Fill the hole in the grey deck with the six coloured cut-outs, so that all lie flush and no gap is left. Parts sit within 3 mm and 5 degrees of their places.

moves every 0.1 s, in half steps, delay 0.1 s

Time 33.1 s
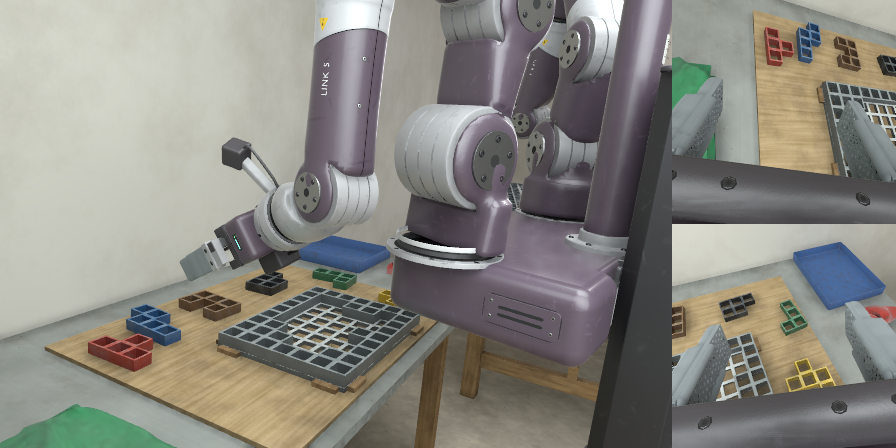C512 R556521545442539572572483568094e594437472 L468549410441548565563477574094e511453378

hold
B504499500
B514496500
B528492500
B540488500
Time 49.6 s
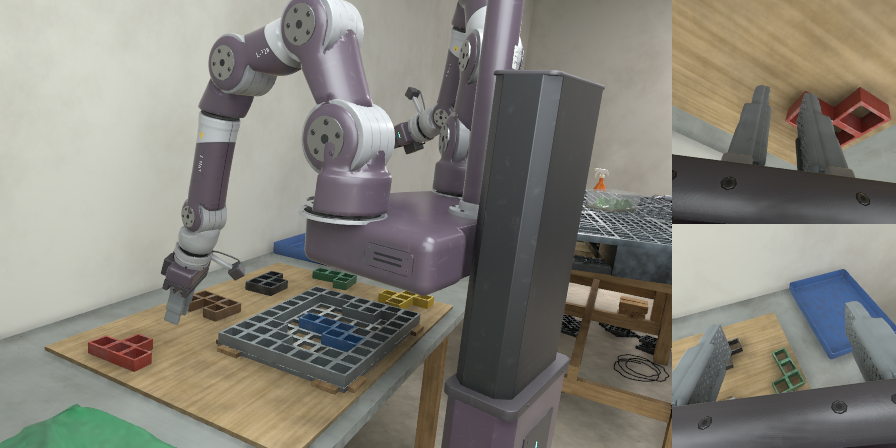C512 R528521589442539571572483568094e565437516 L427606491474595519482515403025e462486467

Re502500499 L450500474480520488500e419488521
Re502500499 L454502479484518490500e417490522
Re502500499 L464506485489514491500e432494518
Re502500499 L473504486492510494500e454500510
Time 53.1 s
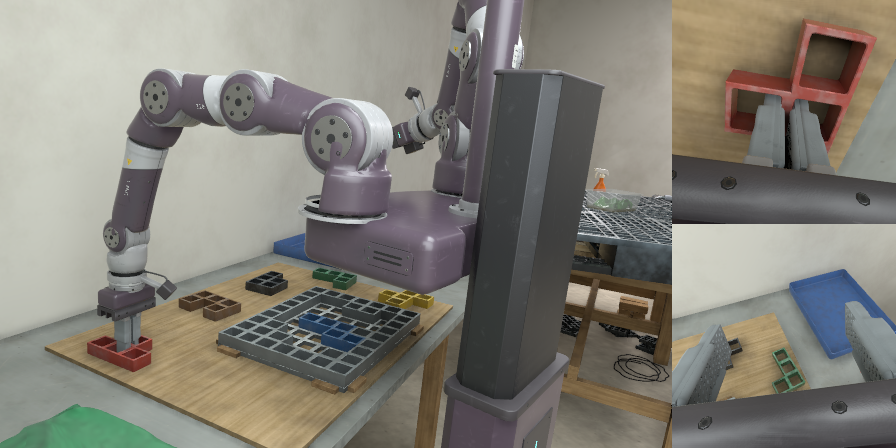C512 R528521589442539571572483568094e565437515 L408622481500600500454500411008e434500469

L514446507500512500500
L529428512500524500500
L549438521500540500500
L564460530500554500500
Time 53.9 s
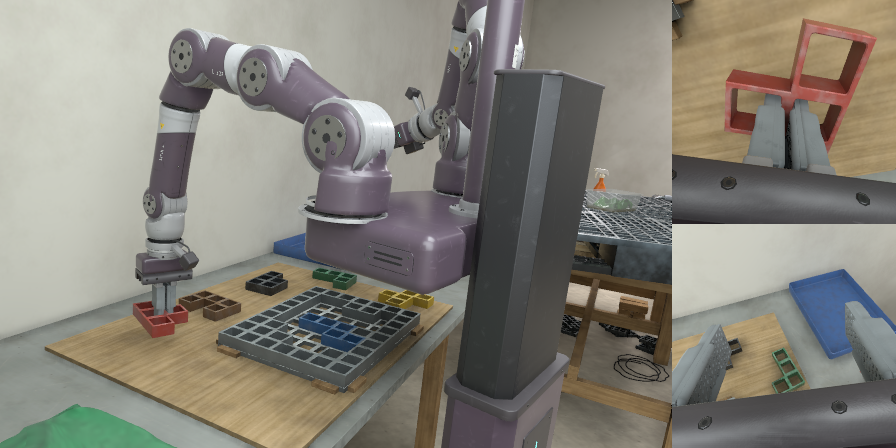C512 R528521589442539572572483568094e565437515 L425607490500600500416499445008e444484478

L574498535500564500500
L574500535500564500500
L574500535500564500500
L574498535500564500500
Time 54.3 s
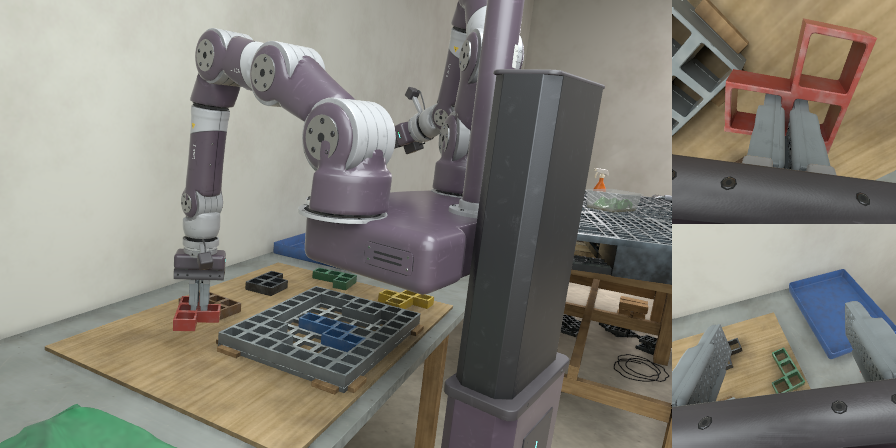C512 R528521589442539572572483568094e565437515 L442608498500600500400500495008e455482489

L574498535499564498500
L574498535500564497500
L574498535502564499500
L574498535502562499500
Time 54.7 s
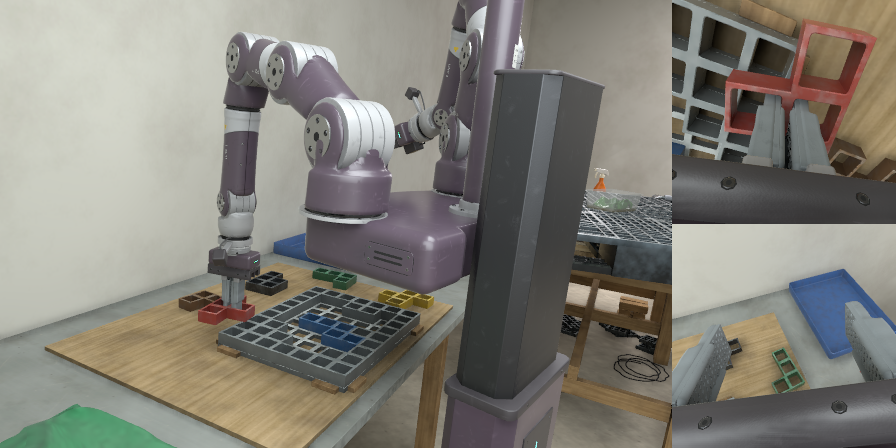C512 R528521589442539572572483568094e565437515 L455607505500600500407500536008e463482495

L574498535500562500500
L575498536500564500500
L572498536500564500500
L572498536502564499500
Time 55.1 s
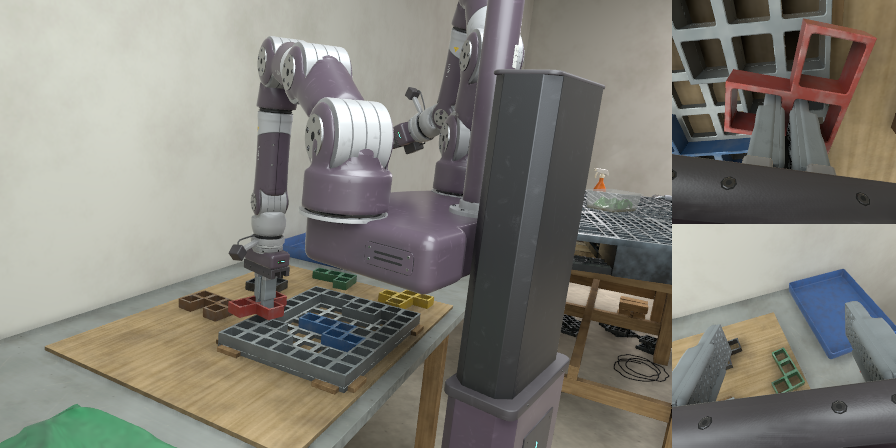C512 R528521589442539572572483568094e565437515 L471608513500600500433500574008e476482502

L574498535502564499500
L574498535502564499500
L574498535500564500500
L572498536500564500500
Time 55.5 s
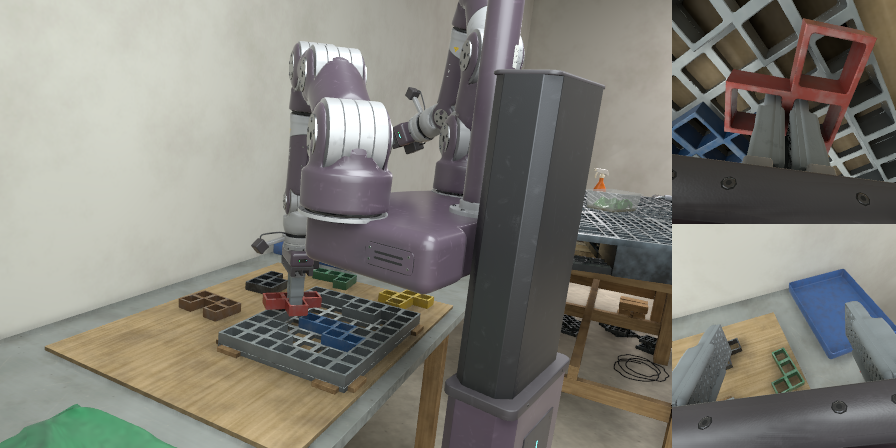C512 R528521589442539572572483568094e565437515 L486608521500600500475500597008e489482507

L572498536502564499500
L571498535502562499500
L568502532502558499500
L560508528500552497500
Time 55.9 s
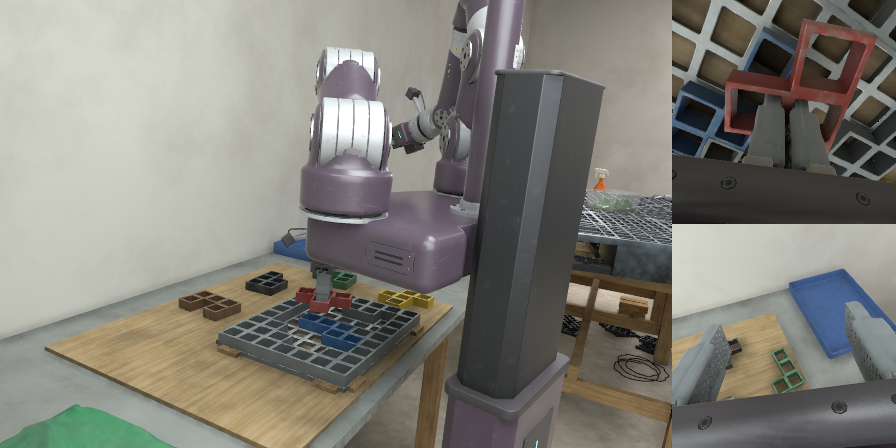C512 R528521589442539572572483568094e565437515 L503608529500600500526500596008e505484510

L541516518500536497500
L522522510502520499500
L508516504
L501506502500502500500
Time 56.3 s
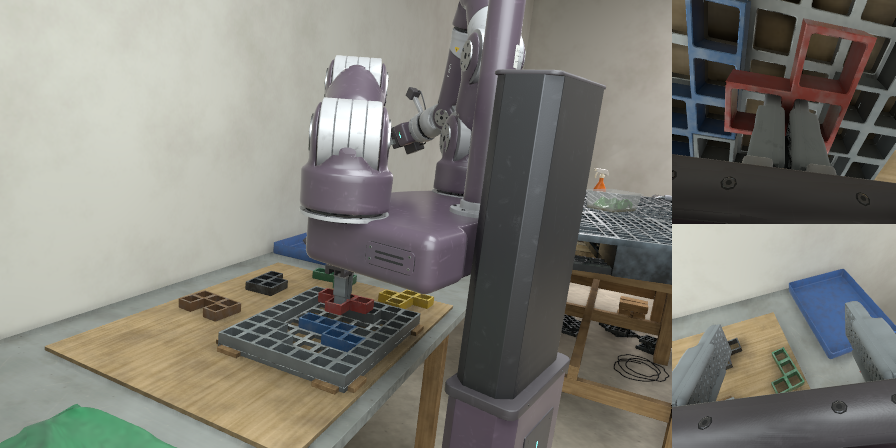C512 R528521589442539571572483568094e565437515 L510611533500600499548500588008e509488511

L500500500
hold
hold
L500500497
L499504498
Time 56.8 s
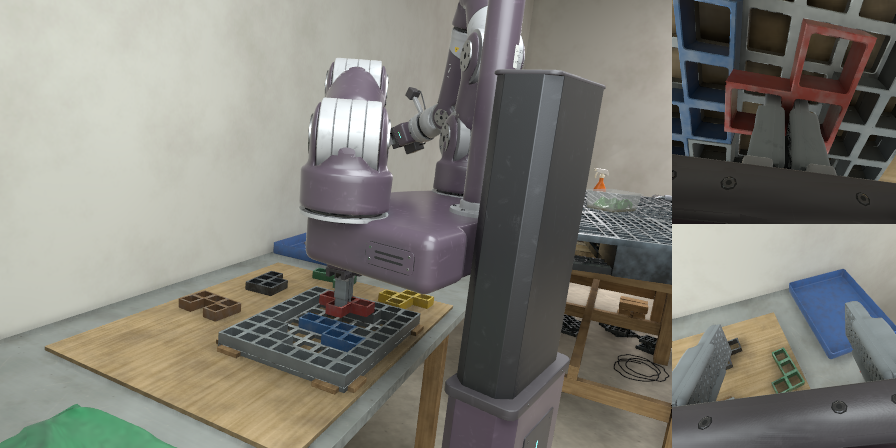C512 R528521589442539571572483568094e565437515 L510612533500600499548500587008e509489511

L499506498
L499504498
L500506497
L500508497
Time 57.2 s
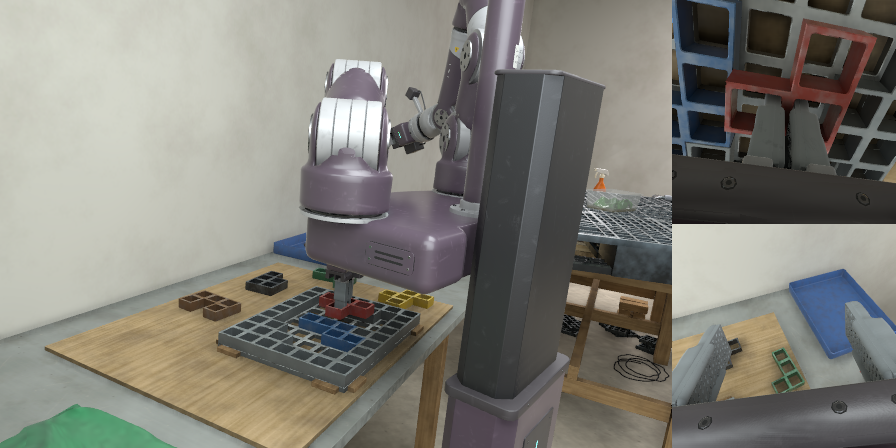C512 R528521589442539571572483568094e565437515 L510613534500600499548500587008e509490511

L502510499
L500510500
L499510498
L499508498
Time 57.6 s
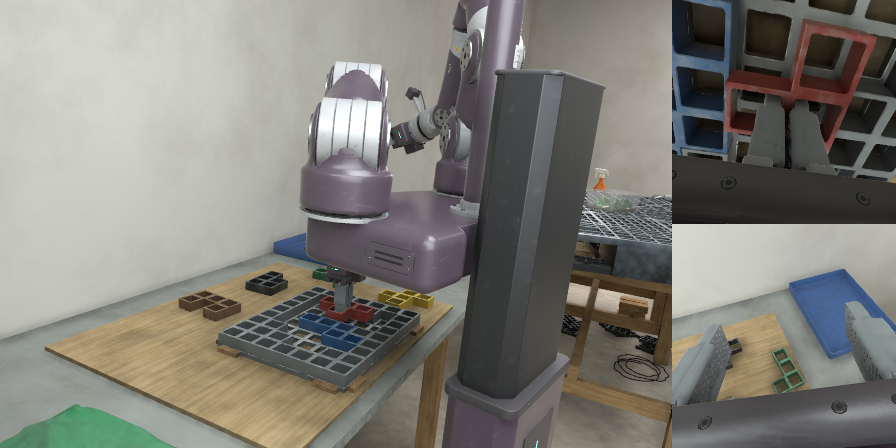C512 R528521589442539571572483568094e565437515 L510616534500600499548501587008e509493512

L500510497
L500510497
L500510497
L500510500
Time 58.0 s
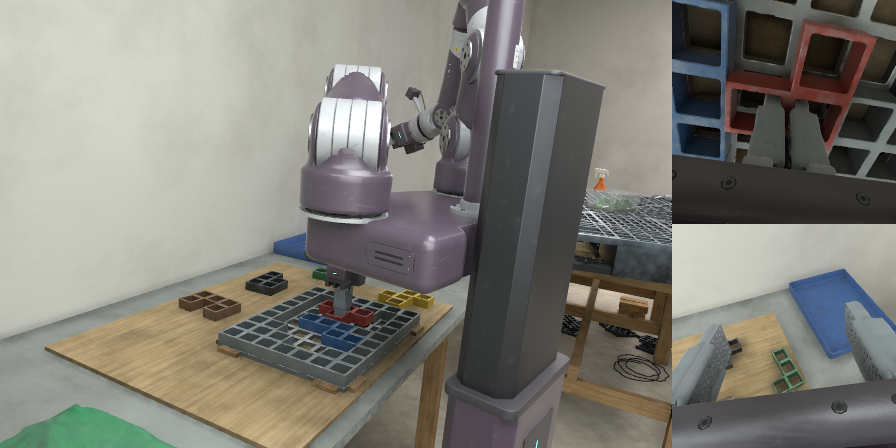C512 R528521589442539571572483568094e565437515 L510618533500600499548500587008e509495512

L500508497
L500502497
hold
hold
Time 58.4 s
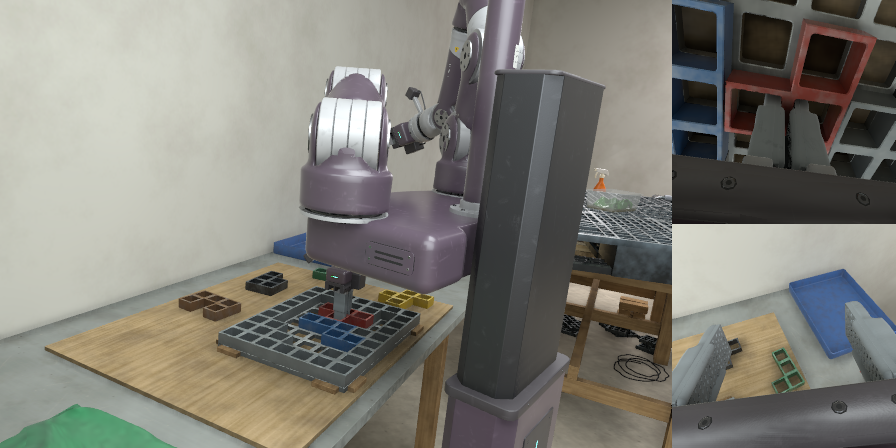C512 R528521589442539571572483568094e565437515 L510620534500600499548500588008e510496513

L500500497500500500517
hold
hold
L499498498
R497500497498498501500 L499492498
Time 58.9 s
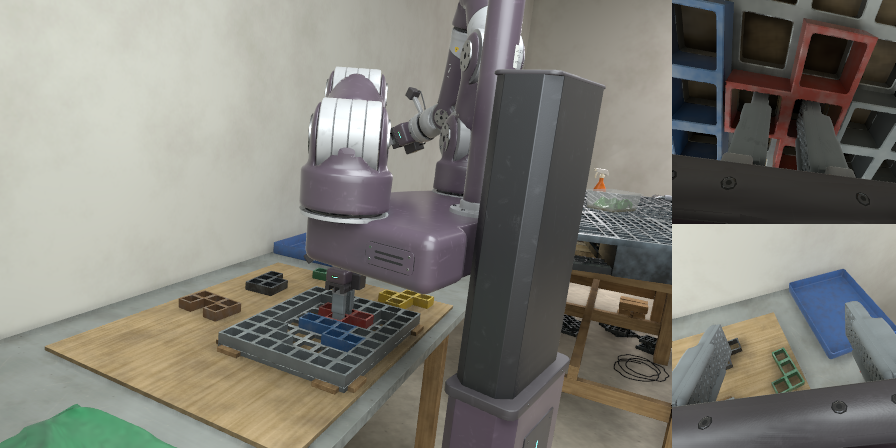C512 R528521589442539571572483568094e565437515 L511620533500600499548500588025e510496513

R493506495496496501500 L499482498
R485522489487492500500 L500460497
R474542478474484501500 L499432498
R469564466460478499500 L489412491500496500500
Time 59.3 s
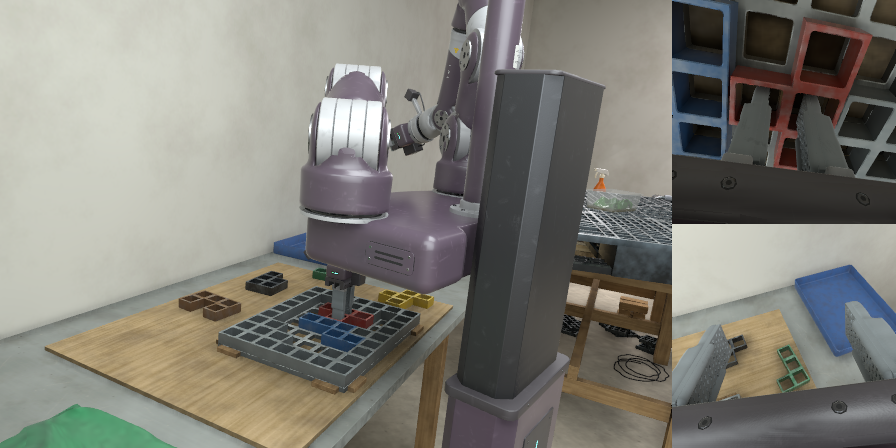C512 R526525588438543566568488572094e565438520 L510614533500600500548500588025e509488511

R471582459451476494500 L475406477503492500500
R483594452447476490488 L454406455506486500500
R496600449446476482500e492528577 L431406433508480501500
R514602449448480476477e493520542 L414416419511474501500e439406439
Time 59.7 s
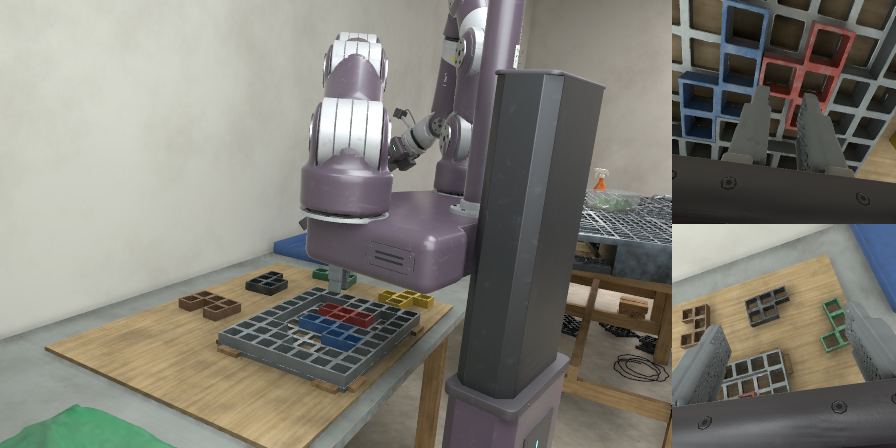C512 R521543579432565535555513582082e563442537 L504594527500600503542497591025e503468501

R533604452452484467500 L407436411511472501500e433426444
R549604459458486462487 L405460408511472504500
R562604471464488457500 L403484409509472505500
R572600487473490455488 L399498407509472508500
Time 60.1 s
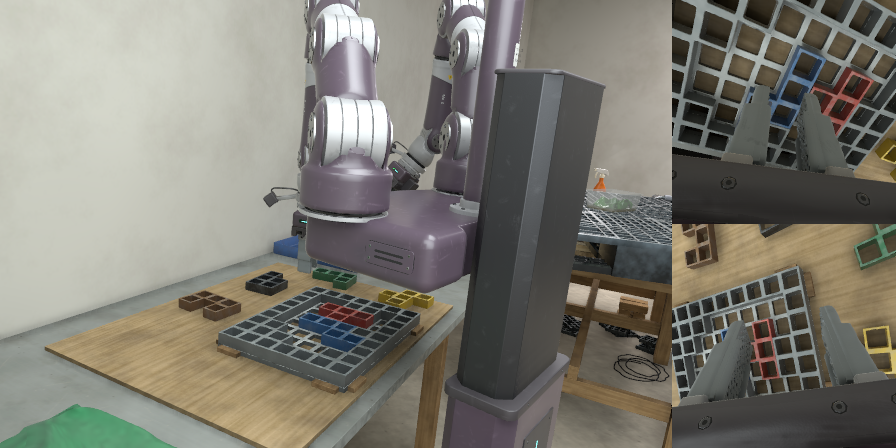C512 R528566571449586502551529581056e560451553 L485583509497599512523489597025e488457490

R577596498483492452500 L399500407509472511500
R576594510493494454487e482558575 L400498406507472512500e423502436
R573594525502494456500e481568571 L401498403506470513500e429504424
R566598536509494461494 L401498400504470517500
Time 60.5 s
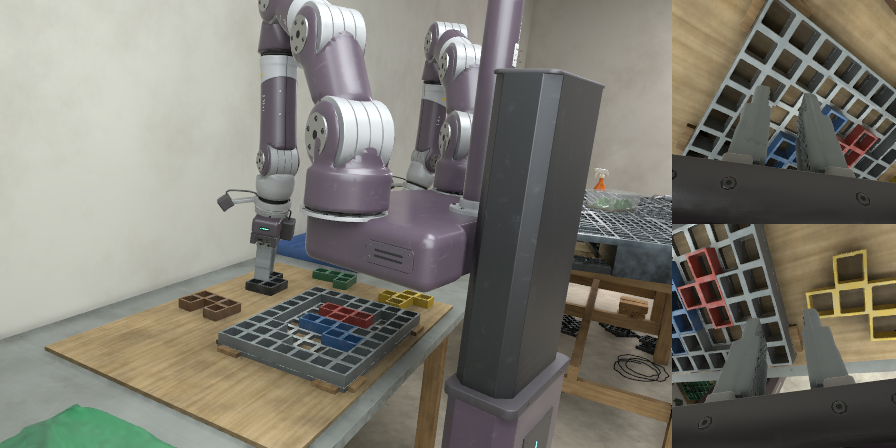C512 R542585571475596490554523581031e558460566 L467583493490598517507484598025e474457481

R552602543516494469500 L401498403501470517500
R535592539516496479500 L401498403500470518500
R519566523513498487500 L399498402499470517500
R509538514509498492500 L401498400499470517500
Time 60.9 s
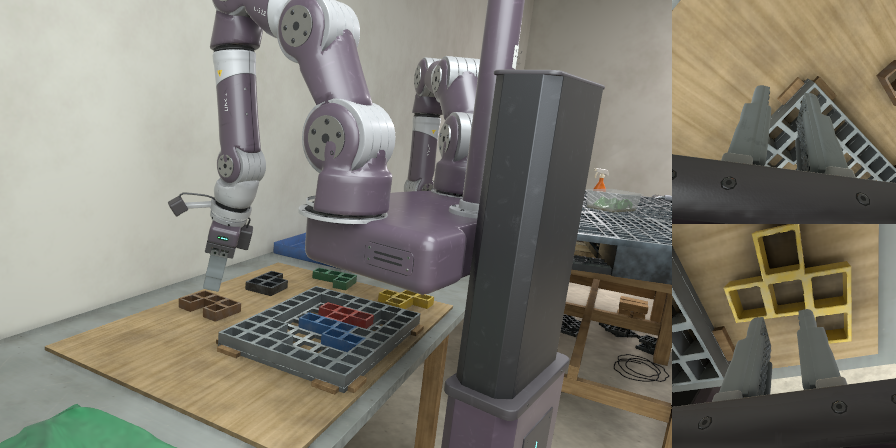C512 R554608580498600497554504584025e556483574 L444582471474595516486480597025e457458460

R502514506506498498500 L402498399497470518500
L408498405496470517500
L419498416496474514500
R500498500 L439498436498480510500
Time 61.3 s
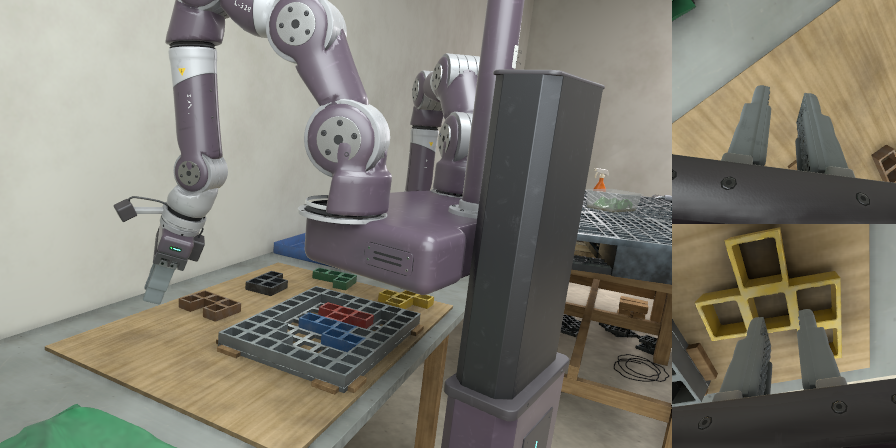C512 R554612581500600500554500584025e556485572 L427582454463593509470479593025e451460448

L462498461498488507500
L483498480
hold
L500498497498498501500
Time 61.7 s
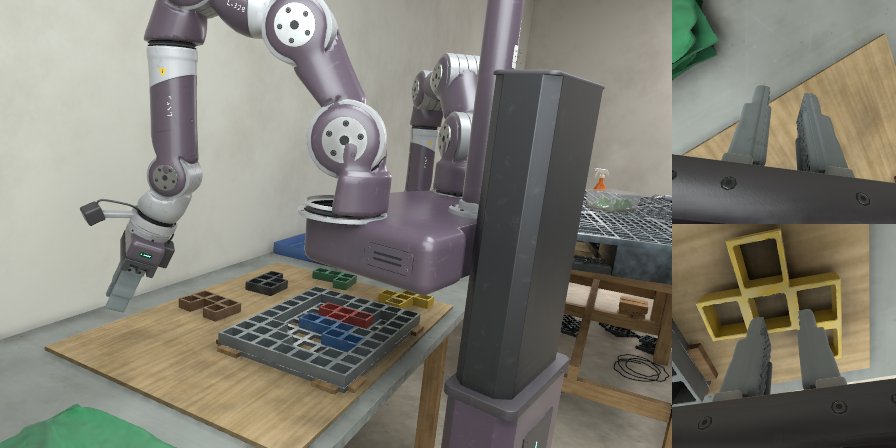C512 R554612581500600500554500584025e556485572 L418582445458591505463478590025e449461441

hold
hold
hold
hold
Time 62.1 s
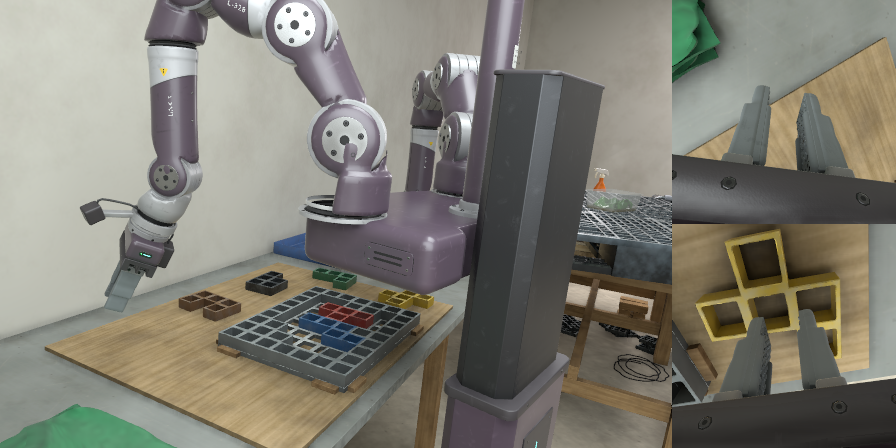C512 R554611581500600500554500584025e556485572 L418582444458591504462479590025e449461442

hold
R503498497
hold
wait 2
R501504504
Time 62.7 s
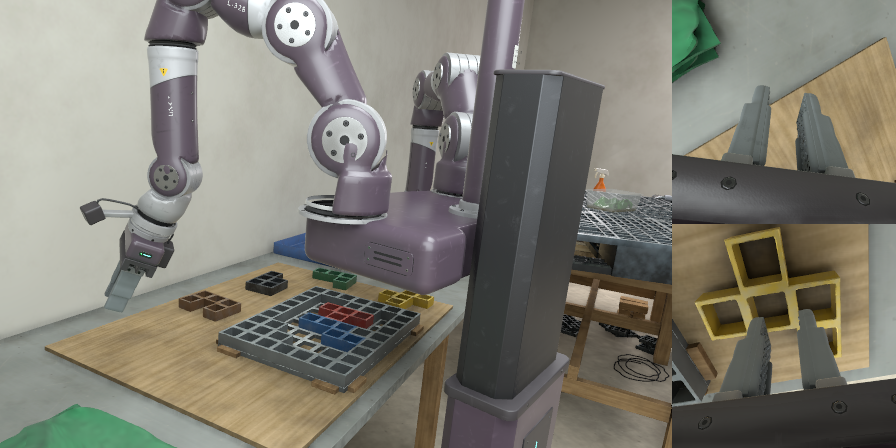C512 R554611581500600500554500584025e556485572 L418582444458591504462479590025e449461442

R502510509500502500500
R503516510
R504522507
R503526503
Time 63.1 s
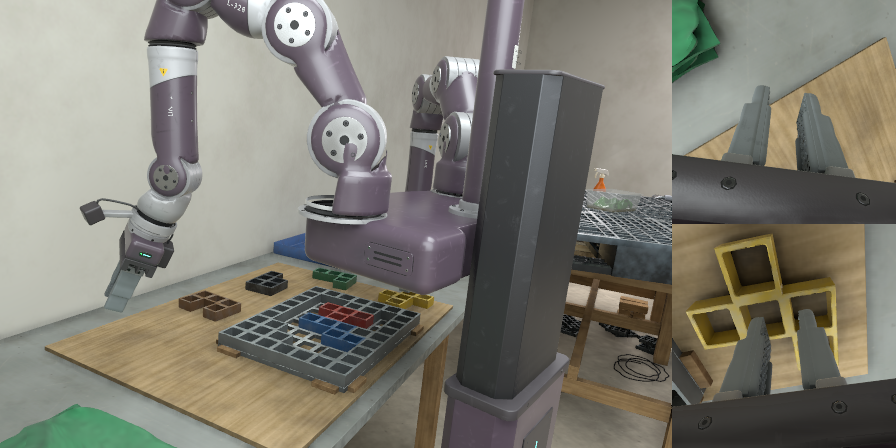C512 R555614583500600500554500584025e556487574 L418582444458591504462479590025e449461442

R502528499
R502526499
R502524499
R500516500
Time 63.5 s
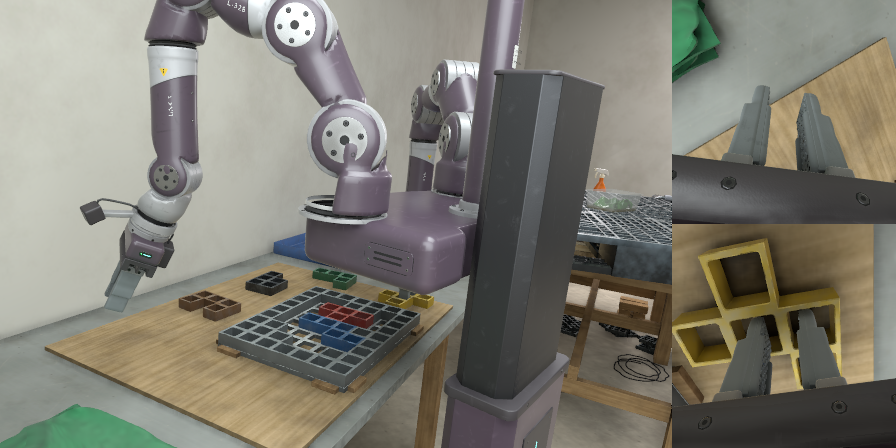C512 R555620583500600500554500584025e556493575 L418582444458591504462479590025e449461442

R500506500
hold
hold
hold
R502500499500500500475
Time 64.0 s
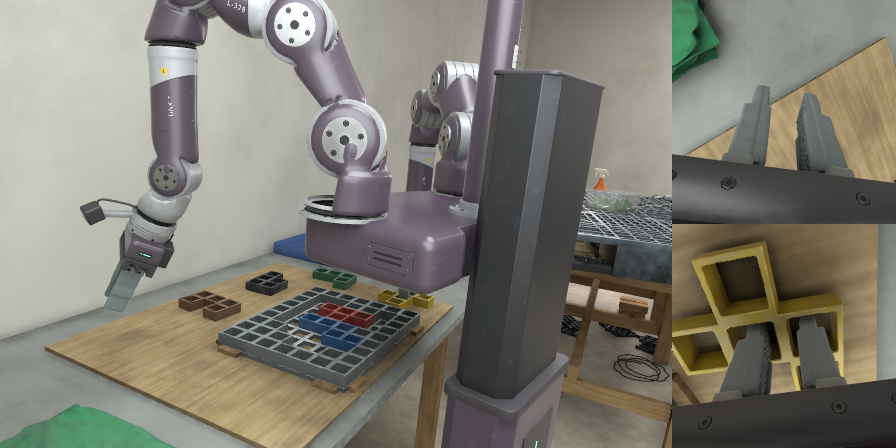C512 R555622583500600500554500584025e556495574 L418582444458591504462479590025e449461442

hold
hold
hold
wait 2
R500486497
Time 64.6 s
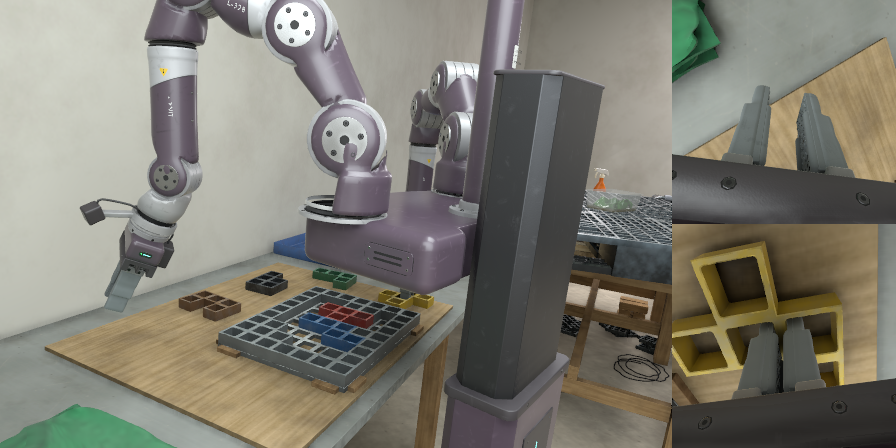C512 R555622583500600500554500584008e556496574 L418582444458591504462479590025e449461442

R498472494500498500500
R483446483500490500500
R467428467500478500500
R447436446498462501500
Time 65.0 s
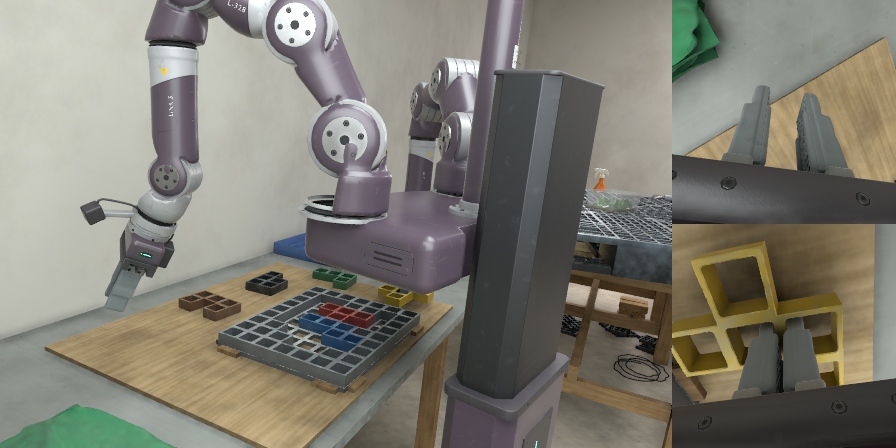C512 R552614582500600501550499587008e553485571 L418582445458591504462479590025e449461442

R427458425498450501500
R415478417498444501500
R412492414498440501500
R412500414498438501500
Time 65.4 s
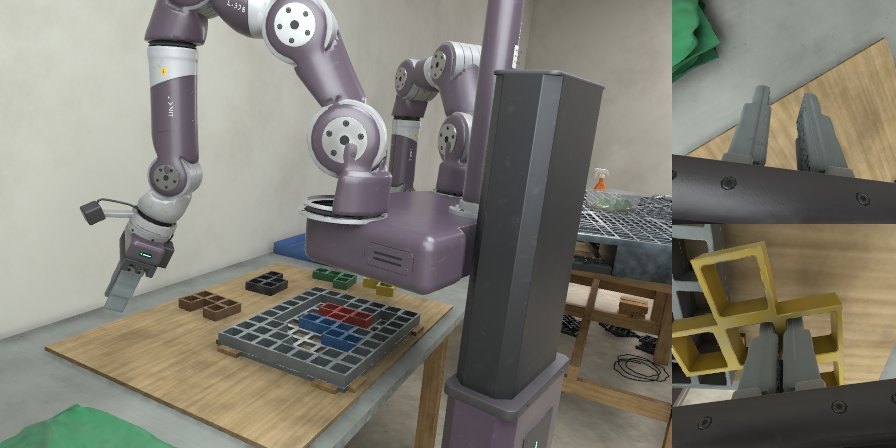C512 R539607569501600501521499598008e542480560 L418582444458591504462479590025e449461442

R414500416498438501500
R414498416497440503500
R411498415497440503500
R409500417498438501500
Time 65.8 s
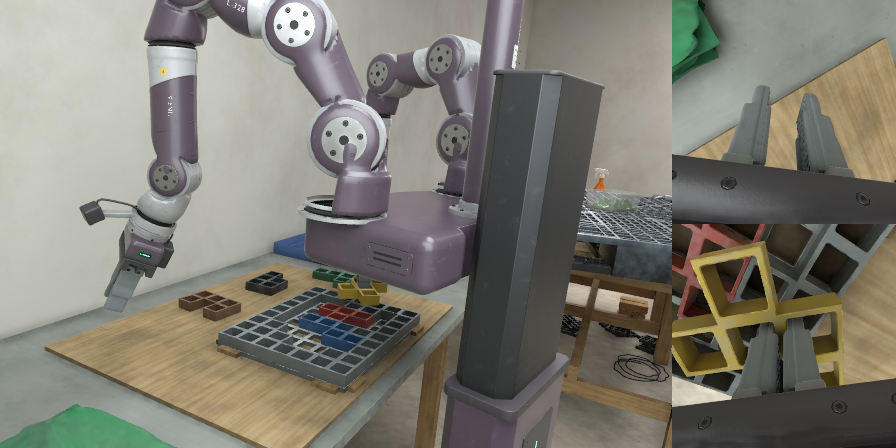C512 R517607549501600501472500596008e522480541 L418582444458591504462479590025e449461442

R409498417498438501500
R409498417497440503500
R414500419497440503500
R419502425498444501500
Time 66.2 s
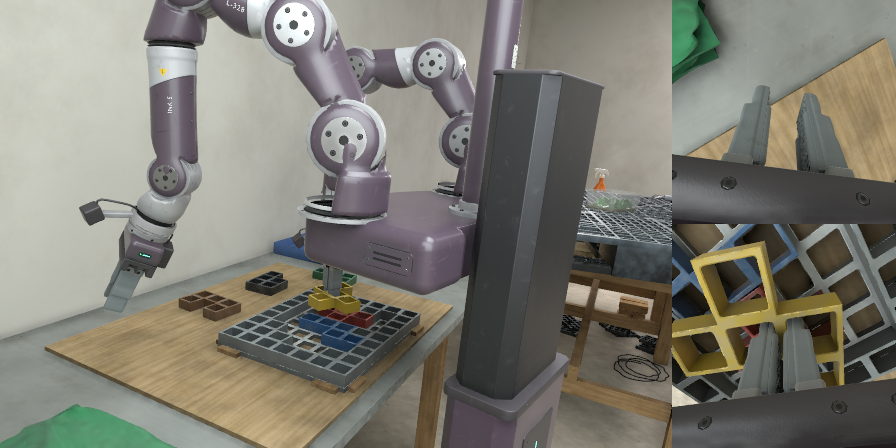C512 R498607531501600501433500575008e504480526 L418582444458591504462479590025e449461442

R426506434498452501500
R449516451497466500500
R470522470498478501500
R485518489498490501500
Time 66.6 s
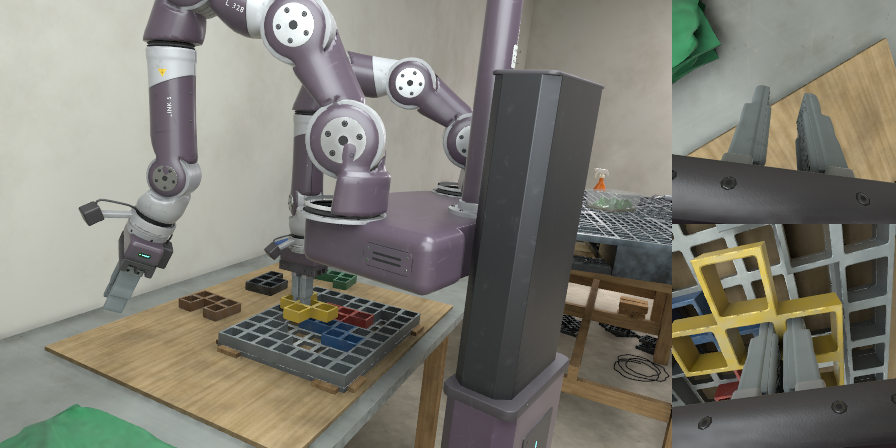C512 R485609519501600500414501551008e493483517 L418582444458591504462479590025e449461442

R495508497
hold
hold
R503498500
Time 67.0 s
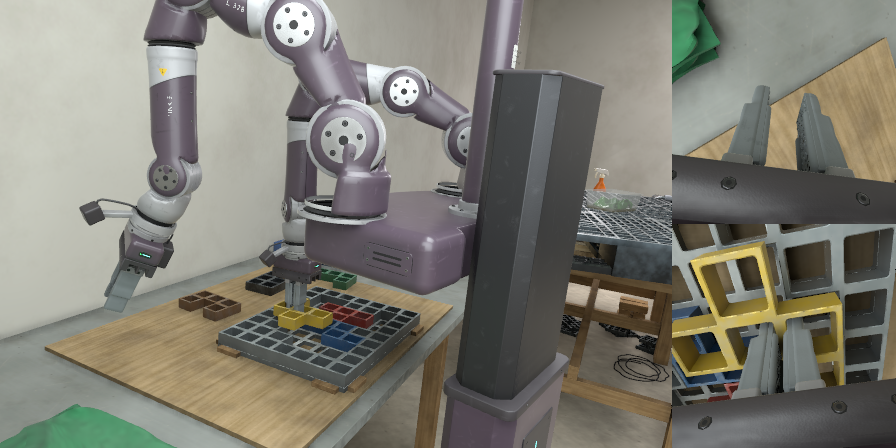C512 R484611518501600500413501549008e492484517 L418582444458591504462478590025e449461442

hold
hold
R503498503
R501498507
R499502508
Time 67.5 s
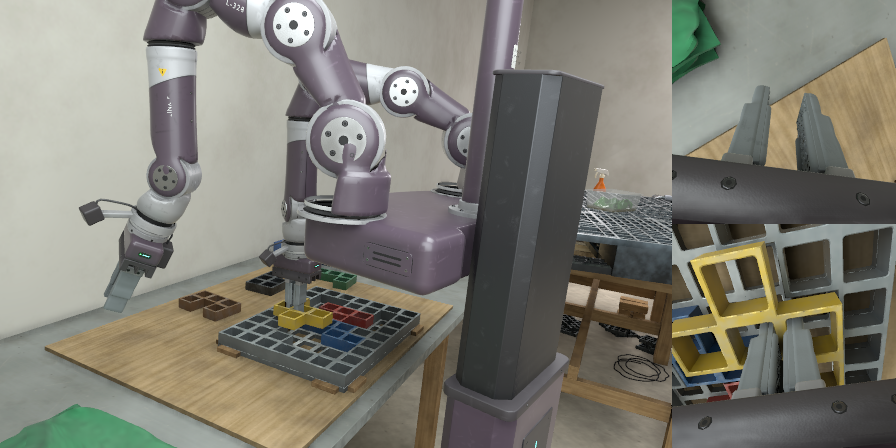C512 R483611519500600500413500549008e492484518 L418582444458591504462478590025e449461442

R503508503
R503510500
R503510500500500503500
R503508500
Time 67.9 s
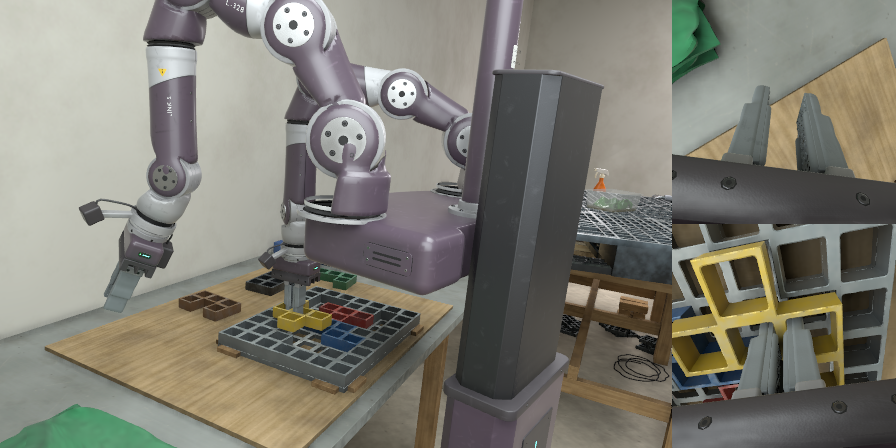C512 R483613519500600500413500549008e492487518 L418582444458591504462479590025e449461442

R503508500
R503510500
R503512500
R502512499
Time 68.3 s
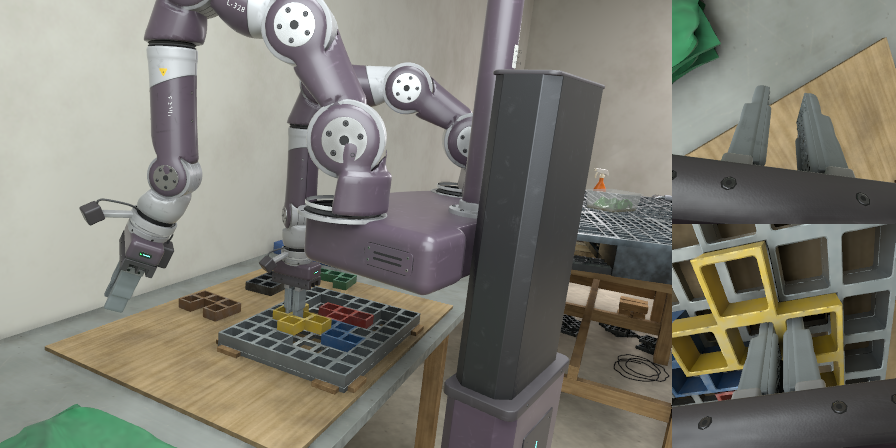C512 R483615519500600500413500549008e493488518 L418582444458591504462478590025e449461442

R502510499
R503510497500500500500
R502510499
R502510499
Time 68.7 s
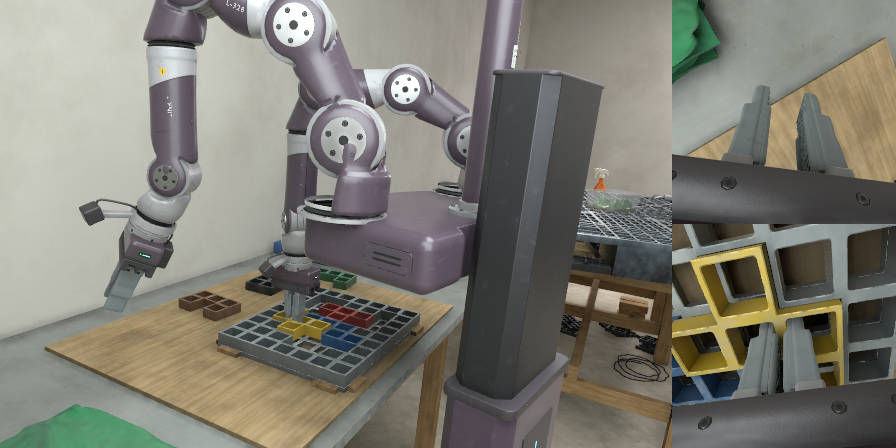C512 R483618519500600500413500549008e493491518 L418582444458591504462478590025e449461442

R500508500
R500506500
hold
hold
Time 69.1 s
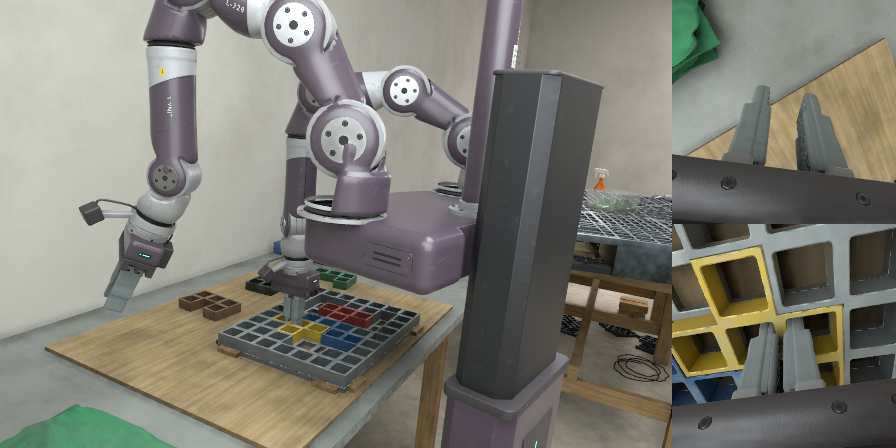C512 R483620519500600501413500549008e492493518 L418582444458591504462478590025e449461442

R504500499498500501517
hold
hold
hold
